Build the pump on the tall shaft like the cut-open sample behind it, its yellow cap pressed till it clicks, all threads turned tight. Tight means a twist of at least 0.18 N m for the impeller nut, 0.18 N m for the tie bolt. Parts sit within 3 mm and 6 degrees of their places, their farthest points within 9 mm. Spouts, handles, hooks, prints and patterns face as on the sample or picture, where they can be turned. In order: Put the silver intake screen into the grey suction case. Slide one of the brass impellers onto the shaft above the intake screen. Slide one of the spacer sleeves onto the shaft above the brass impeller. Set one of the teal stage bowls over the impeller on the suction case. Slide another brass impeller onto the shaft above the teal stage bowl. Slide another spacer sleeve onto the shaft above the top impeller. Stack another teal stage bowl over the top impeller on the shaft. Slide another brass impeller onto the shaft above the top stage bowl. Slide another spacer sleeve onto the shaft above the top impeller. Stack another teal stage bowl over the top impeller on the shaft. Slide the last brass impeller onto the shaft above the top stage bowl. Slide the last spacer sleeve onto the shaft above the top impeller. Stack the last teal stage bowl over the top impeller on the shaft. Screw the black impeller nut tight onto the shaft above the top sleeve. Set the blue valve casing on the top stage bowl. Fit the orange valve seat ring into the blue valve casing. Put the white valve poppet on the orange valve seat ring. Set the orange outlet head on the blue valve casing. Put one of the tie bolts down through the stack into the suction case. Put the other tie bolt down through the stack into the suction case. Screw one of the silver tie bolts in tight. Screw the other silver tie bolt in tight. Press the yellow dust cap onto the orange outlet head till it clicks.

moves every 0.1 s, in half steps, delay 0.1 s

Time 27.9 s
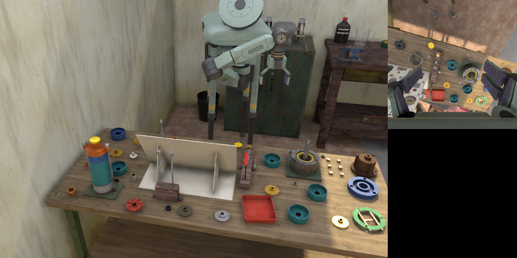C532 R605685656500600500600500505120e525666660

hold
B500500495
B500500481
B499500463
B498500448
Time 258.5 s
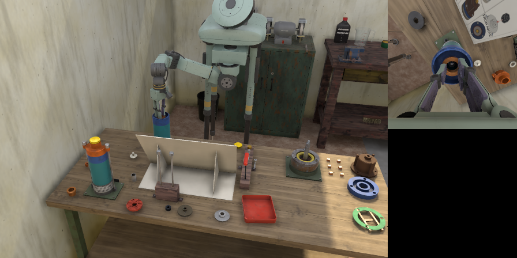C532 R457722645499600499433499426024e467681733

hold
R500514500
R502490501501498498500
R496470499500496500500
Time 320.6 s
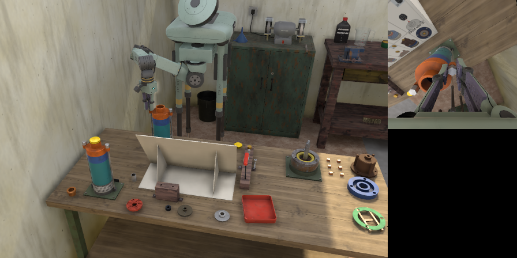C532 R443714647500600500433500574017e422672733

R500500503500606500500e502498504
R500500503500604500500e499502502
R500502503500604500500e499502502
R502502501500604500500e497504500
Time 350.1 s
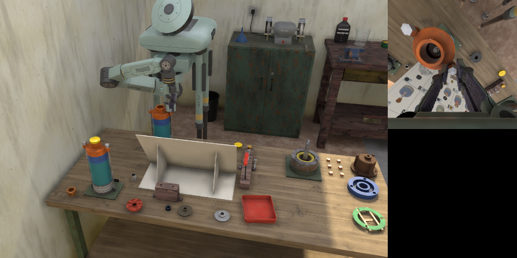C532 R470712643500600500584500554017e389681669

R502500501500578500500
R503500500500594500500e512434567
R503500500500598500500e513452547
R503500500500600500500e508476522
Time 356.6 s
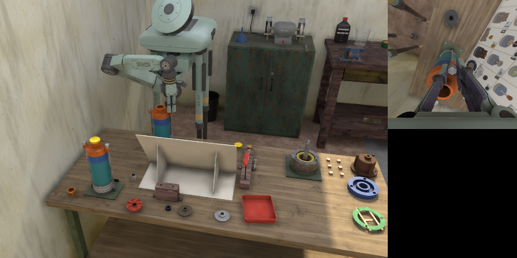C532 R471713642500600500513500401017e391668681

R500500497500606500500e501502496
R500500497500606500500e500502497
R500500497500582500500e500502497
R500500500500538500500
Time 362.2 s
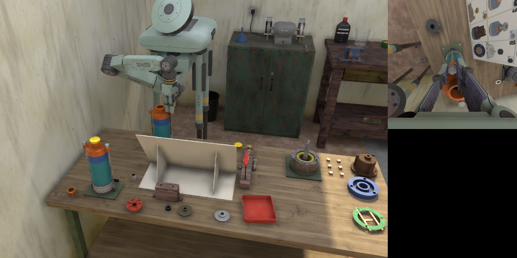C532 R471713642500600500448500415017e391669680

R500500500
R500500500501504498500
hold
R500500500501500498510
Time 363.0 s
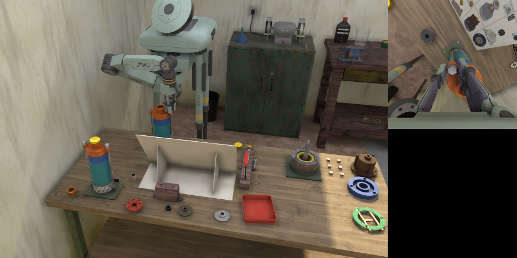C532 R471713642500600500427500432024e391668681

R502500501500456500500
R502500501500418500500
R502502501500400500500
R502502501500396500500e498538459
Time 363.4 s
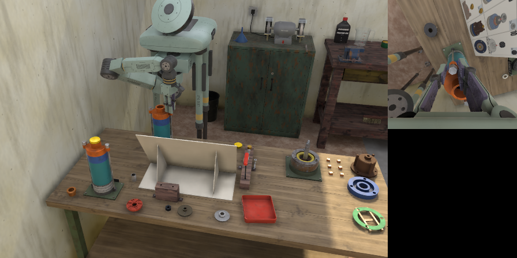C532 R471713642500600500452500412024e390674675

R500500503500398500500e499506494
R499498504499396502500e501500498
R499500502500394500500e499506494
R499502502500396500500e498504499
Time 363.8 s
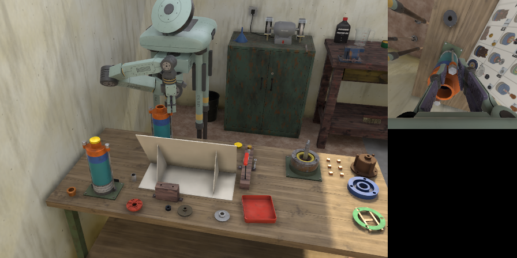C532 R472713643500600500528500404024e390680669

R499500502500398500500e499498504
R497498503500396500500e501496506
R499500502500394500500e499498504
R497500500500394500500e499498504
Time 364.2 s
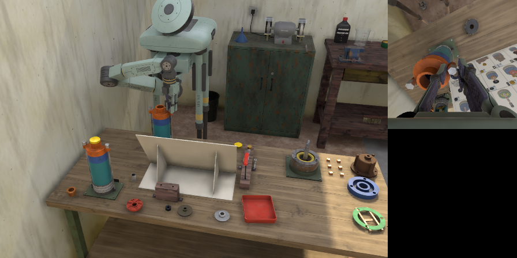C532 R471713643500600500587500451024e390680669

R497500500500398500500e499498504
R497500500500398500500e499498504
R498500499500396500500e497500503
R498500499500402500500e498520483
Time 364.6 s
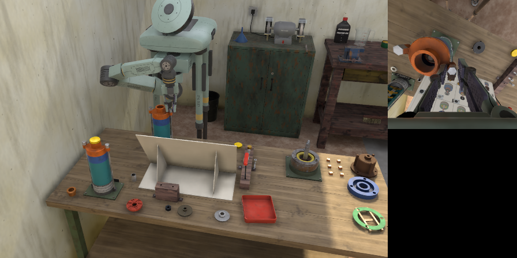C532 R471713643500600500596500528024e389680670

R498500499500440500500
R498500499500478500500
R500500500
R502500501500500500483
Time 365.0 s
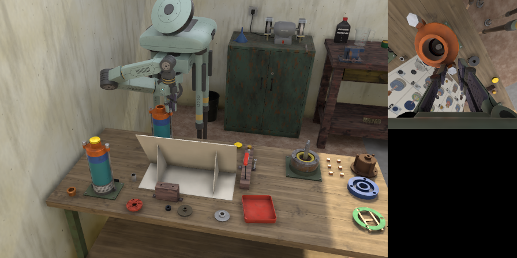C532 R470713643500600500573500568024e389683667

hold
hold
R500500500
hold
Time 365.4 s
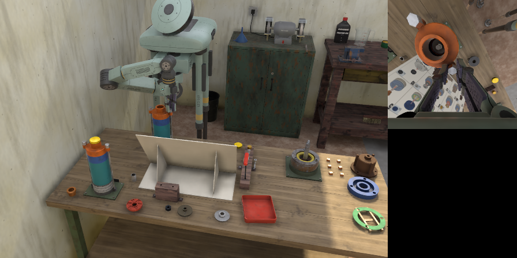C532 R470713643500600500573500568018e389683667

hold
hold
hold
R500500500500508500500
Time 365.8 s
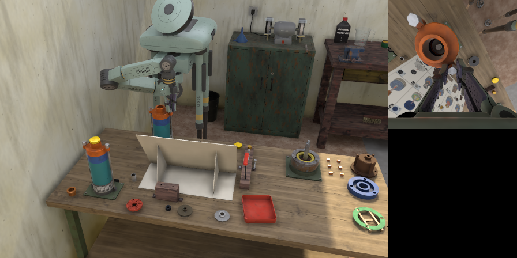C532 R470713643500600500573500568017e389683667

R502500501500544500500e500466534
R502500501500582500500
R502500501500600500500e510428573
R503500500500604500500e512442557
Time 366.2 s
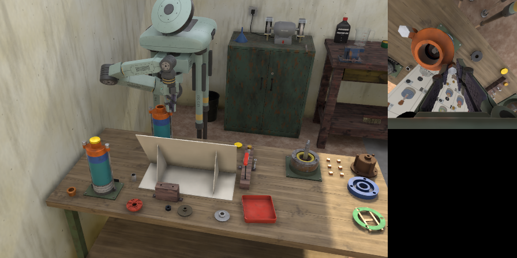C532 R471713643500600500591500542017e389677674

R503500500500604500500e508472525
R503500500500604500500e503494503
R503500500500604500500e501500496
R503500500500606500500e502502494
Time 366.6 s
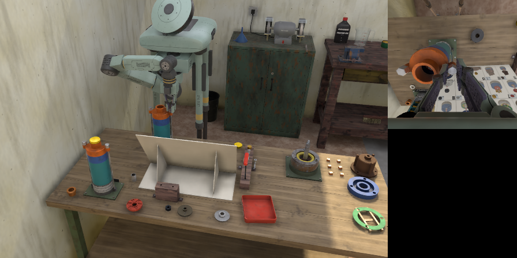C532 R471713643500600500594500466017e391669681

R501500498500604500500e502502494
R501500498500604500500e502500494
R501500498500602500500e501500496
R501500498500602500500e501502496
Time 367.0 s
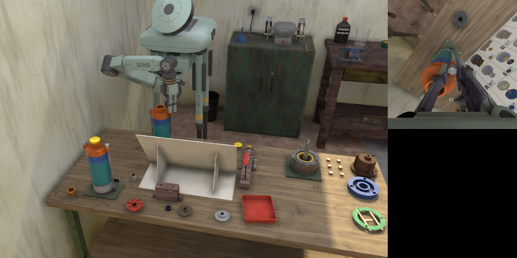C532 R471713642500600500533500406017e391669680

R500500497500606500500e503494505
R500500497500604500500e502492507
R500500497500606500500e502496501
R500500497500596500500e500500500
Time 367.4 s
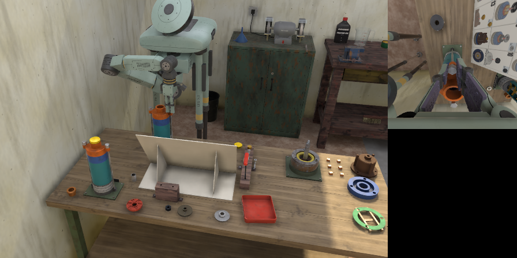C532 R471713642500600500465500406017e391669681

R500500500500560500500
R500500500
hold
hold
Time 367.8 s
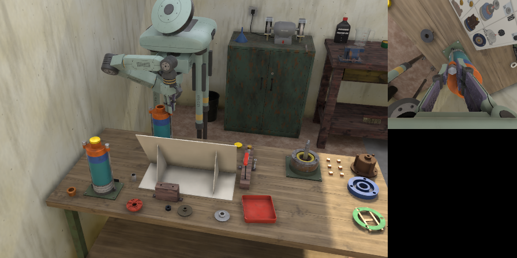C532 R471713642500600500427500431017e392668682

R500500500500500500510
R500500500500500500507
hold
hold
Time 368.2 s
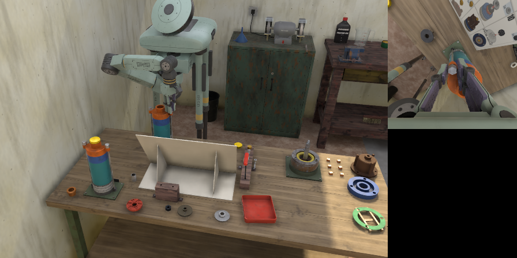C532 R471713642500600500427500431024e392668682

R500500500500476500500
R502500501500436500500
R502500501500406500500
R502502501500396500500e494552445
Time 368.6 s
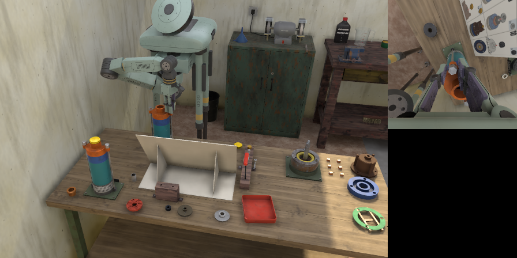C532 R471713642500600500452500412024e391672677

R500502503502394501500e498528467
R499500504500398500500e502510488
R500500503500396500500e498502499
R499500502500398500500e500498503
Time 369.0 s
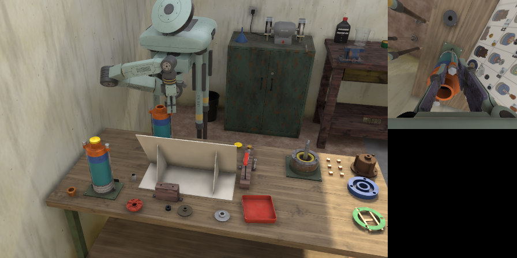C532 R472713642500600500528500404024e390680669

R499500502500394500500e501496506
R497500503500396500500e499496507
R497500503500394500500e501496506
R497500500500394500500e499498504
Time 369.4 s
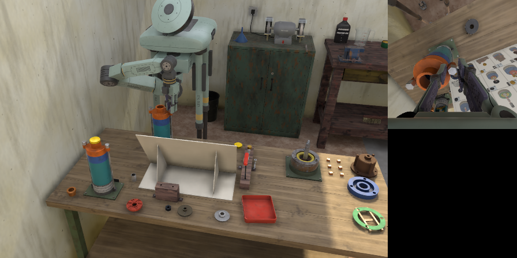C532 R471713643500600500592500461024e389679670

R498500499500398500500e499498504
R497500500500398500500e499498504
R497500500500398500500e498508496
R498500499500394500500e499512489
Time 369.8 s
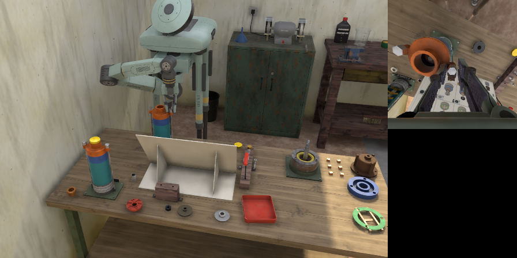C532 R471713643500600500596500527024e389679671

R498500499500418500500e500518482
R498500499500458500500
hold
R500500500
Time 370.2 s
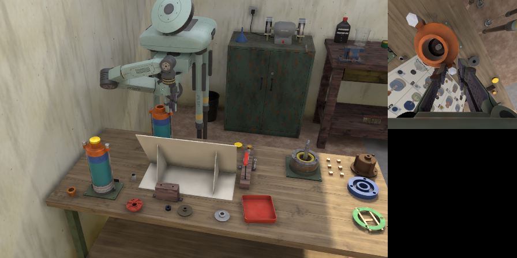C532 R470713643500600500573500569024e389683668

R500500500500502500483
R500500500
hold
hold
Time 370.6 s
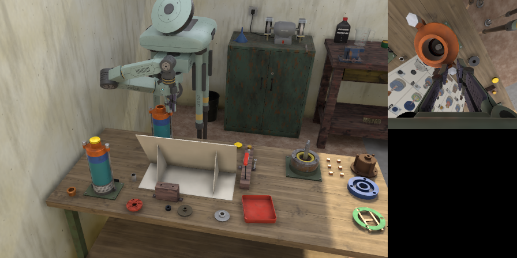C532 R470713643500600500573500568018e389683668

hold
hold
hold
hold
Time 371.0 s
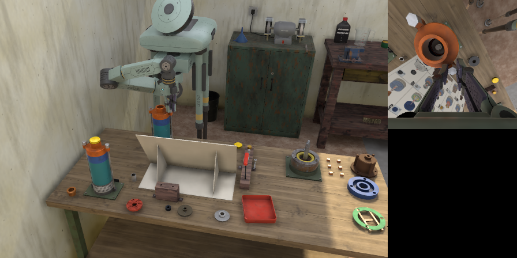C532 R470713643500600500573500568017e389683668

R502500501500524500500
R502500501500564500500e503452549
R502500501500592500500
R502498501500604500500
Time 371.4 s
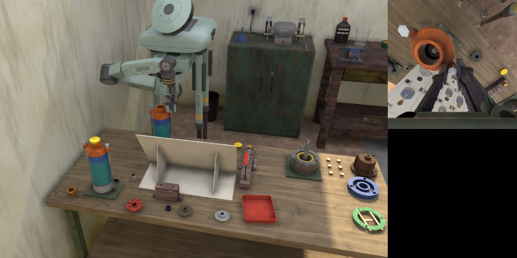C532 R471713643500600500591500542017e389678672

R503500500500604500500e513452544
R503498500500604500500e507480514
R503498500500604500500e504496498
R503498500502602501500e502500494
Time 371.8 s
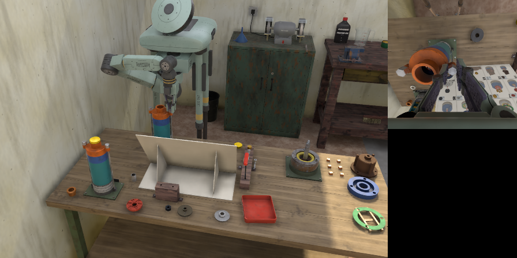C532 R471713643500600500594500465017e391669682

R503498500502604501500e501500493
R501498498502606501500e501498493
R501498498502604501500e502498494
R501498498502606501500e502498494
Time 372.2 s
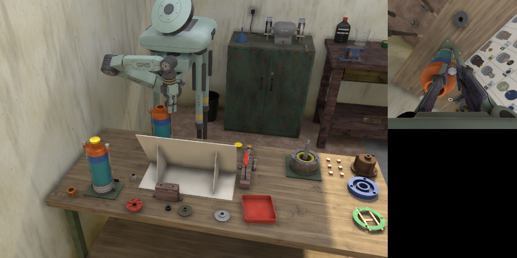C532 R471714642500600500543500410017e391669681

R501498498502606501500e501500493
R500498497500604500500e501500496
R500498497500604500500e501502496
R500498497501606498500e502498501
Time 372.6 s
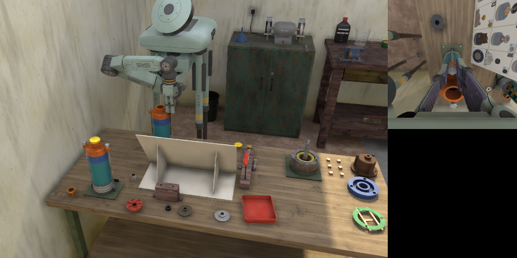C532 R471714642500600500466500406017e391669680

R498498499501582498500e504490511
R500498500501542498500
hold
hold
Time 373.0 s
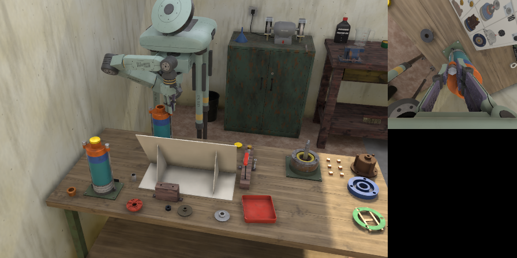C532 R471714642500600500428500431017e392668681

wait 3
R502496501
hold
hold
R502496501501500498510
R502496501501500498507
hold
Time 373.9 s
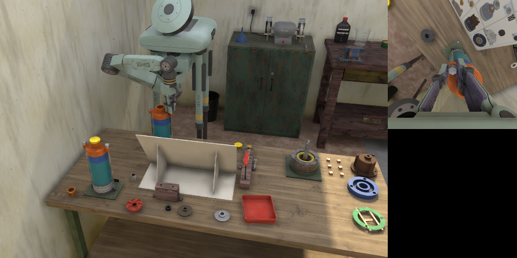C532 R471713642500600500427500431022e392668682

R500500500500500500500
R500500500500478500500
R502500501500436500500
R502502501500404500500
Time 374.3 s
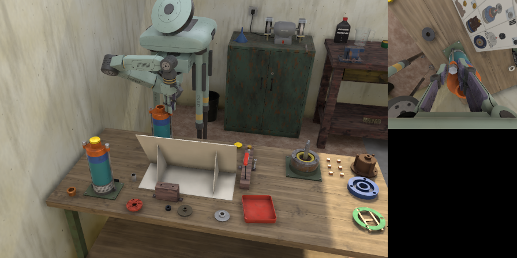C532 R472713642500600500437500422024e391669680

R500502500500396500500e493558440
R500500503500396500500e499528470
R499500504499398502500e501504496
R499500504499398502500e500496503
